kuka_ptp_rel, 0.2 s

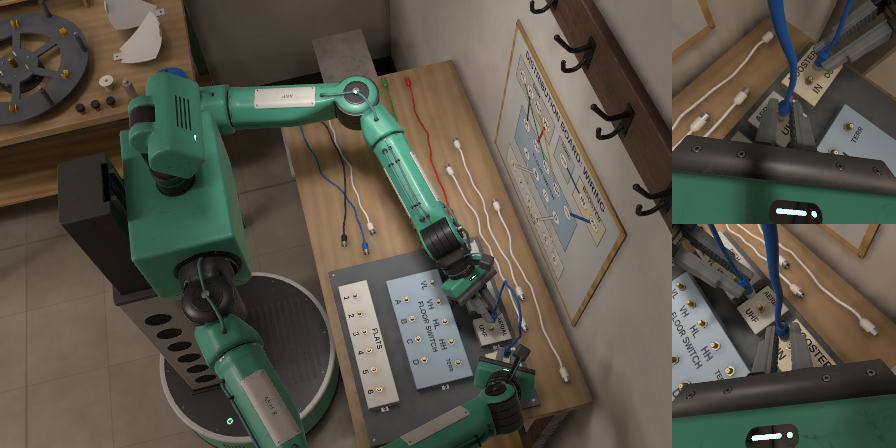R joints 90 75 -99 90 133 -51 -64, 633 -428 92, 37 65 -67, 86 -50 0, 14. L joints 91 -10 -101 69 71 -35 32, 632 -330 92, 36 -65 -67, -87 -49 0, 14. Torso joints 607. Base. Camera 290 -853 1542, 4 50 -87, 97 -23 -9

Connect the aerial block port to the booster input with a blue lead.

R: PTP_REL {A1 -1.61, A2 0.01, A3 0.11, A4 -0.18, A5 0.98, A6 1.19, A7 -1.25}
R: GRIP(0.0)
L: PTP_REL {A1 -1.36, A2 -0.82, A3 -0.36, A4 -1.20, A5 -1.52, A6 0.85, A7 0.71}
L: GRIP(0.0)
